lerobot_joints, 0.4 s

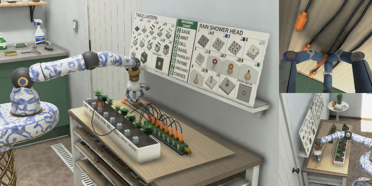R joints 17 75 48 47 137 -67 17, 714 31 881, 8 12 -99, -100 4 -7, 7, tips 0 -14 132, 9 6 131, -3 9 130. Torso joints 576. Base. Camera -370 -1752 1623, 51 80 -31, 85 -53 0
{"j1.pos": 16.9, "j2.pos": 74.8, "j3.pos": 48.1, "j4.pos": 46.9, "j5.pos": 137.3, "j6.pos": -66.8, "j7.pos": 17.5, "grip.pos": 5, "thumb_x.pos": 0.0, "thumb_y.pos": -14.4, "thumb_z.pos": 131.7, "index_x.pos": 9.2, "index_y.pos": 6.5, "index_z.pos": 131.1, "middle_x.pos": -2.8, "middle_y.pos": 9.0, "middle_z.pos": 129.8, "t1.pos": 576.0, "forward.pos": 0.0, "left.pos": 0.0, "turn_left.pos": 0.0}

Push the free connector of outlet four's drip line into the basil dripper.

{"j1.pos": 17.3, "j2.pos": 74.1, "j3.pos": 48.5, "j4.pos": 47.0, "j5.pos": 137.5, "j6.pos": -67.5, "j7.pos": 17.3, "grip.pos": 0, "thumb_x.pos": 0.0, "thumb_y.pos": -2.1, "thumb_z.pos": 124.1, "index_x.pos": -3.8, "index_y.pos": -2.6, "index_z.pos": 121.0, "middle_x.pos": 4.2, "middle_y.pos": -3.1, "middle_z.pos": 120.7, "t1.pos": 576.1, "forward.pos": 0.0, "left.pos": 0.1, "turn_left.pos": 0.0}
